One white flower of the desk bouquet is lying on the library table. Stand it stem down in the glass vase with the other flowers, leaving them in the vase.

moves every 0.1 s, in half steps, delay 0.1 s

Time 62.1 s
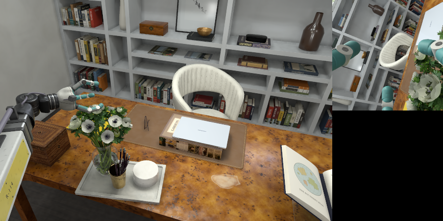C532 R430624476581508558491600498085t500452646i544525646m454526646e385619415

R460452472514500480500m503498500
R457456472511500483500
R463468475508500489500m502499500
R471482481504500493500
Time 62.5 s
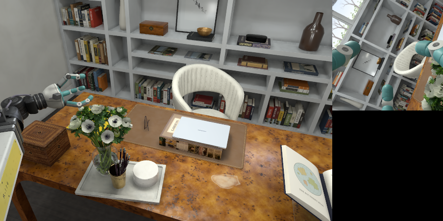C532 R422615471581493558503600507081t500452646i542524646m457525646e380619411

R486492489501500496500
R496496496501500499500
hold
hold
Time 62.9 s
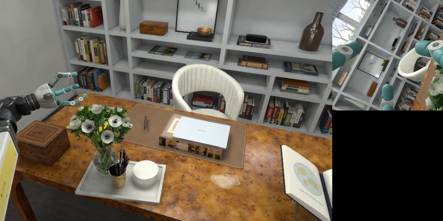C532 R419612468581489557507599509080t500452646i542524646m458524646e378619409

hold
hold
hold
hold
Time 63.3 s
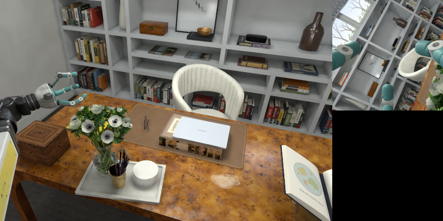C532 R419612468581489557507599509080t500452646i542524646m458524646e378619409

hold
hold
hold
hold
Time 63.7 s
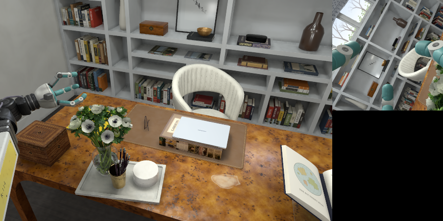C532 R419612468581489558507599509080t500452646i542524646m458524646e378619409

done
